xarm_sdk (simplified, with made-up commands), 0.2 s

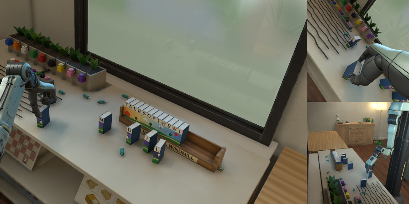R 415 195 842, 4 -8 -100, 93 36 0, 35, tips 19 19 149, 19 94 150, 8 52 89, -13 48 80. Base. Camera -246 -746 1591, 73 44 -52, 57 -81 12
arm.set_servo_cartesian([415.4, 194.7, 841.8, 179.9, 5.2, 111.3])
arm.set_gripper_position(258)
arm.move_thumb(19.1, 18.8, 148.9)
arm.move_index(19.1, 93.7, 149.9)
arm.move_middle(8.3, 52.0, 89.0)
arm.move_ring(-13.5, 48.3, 79.7)
base.move(0.0, 0.0, 0.0)

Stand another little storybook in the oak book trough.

arm.set_servo_cartesian([415.4, 194.7, 847.7, 179.8, 5.2, 111.3])
arm.set_gripper_position(138)
arm.move_thumb(20.6, 36.1, 145.4)
arm.move_index(22.2, 72.7, 146.4)
arm.move_middle(8.3, 52.0, 86.5)
arm.move_ring(-13.5, 48.3, 76.7)
